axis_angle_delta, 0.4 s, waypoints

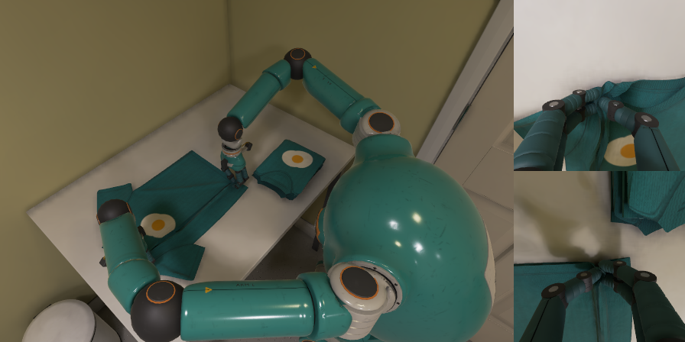R 480 -153 797, -1 0 -100, -93 36 0, 0, tips 0 -6 142, 12 8 144, -12 8 145. L 618 204 797, 0 0 -100, 94 -35 0, 0, tips 0 7 143, 12 -7 144, -12 -8 145. Base. Camera 184 489 1646, 21 -63 -75, -95 -33 1

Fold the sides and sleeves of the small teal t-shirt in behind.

right position: 0.0 0.0 2.4; rotation: -0.29 -0.96 0.00 2.0; gripper: 0.1; thumb: 0.0 1.8 -1.0; index: 0.0 -1.4 -0.6; middle: 0.0 -1.6 -0.7
left position: 0.1 0.1 2.4; rotation: -0.32 -0.95 0.00 2.1; thumb: 0.0 -1.8 -1.0; index: 0.0 1.4 -0.6; middle: 0.0 1.6 -0.7
